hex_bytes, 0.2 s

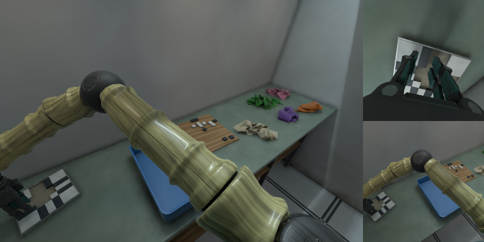R -628 641 291, -1 100 0, -76 -1 65, 36. Base. Camera 707, 0 60 80, 100 0 0

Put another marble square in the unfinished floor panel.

6B77C569A800800800AE9800800800
